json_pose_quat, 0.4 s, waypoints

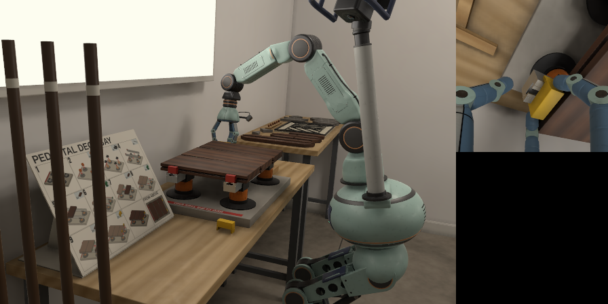R 497 -60 146, 1 18 -98, 2 98 18, 57, tips 0 -35 146, 34 19 147, -31 18 147. Base. Camera -100 1584 499, 33 -92 -22, -94 -34 5
{"arm": {"position": [0.497, -0.060, 0.146], "rotation": [0.002, 0.010, 0.996, 0.089], "gripper": 0.057, "thumb": [0.000, -0.035, 0.146], "index": [0.034, 0.019, 0.147], "middle": [-0.031, 0.018, 0.147]}, "base": [0.000, 0.000, 0.000]}

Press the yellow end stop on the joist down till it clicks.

{"arm": {"gripper": 0.026, "thumb": [0.000, -0.024, 0.143], "index": [0.016, 0.010, 0.141], "middle": [-0.015, 0.008, 0.141]}}
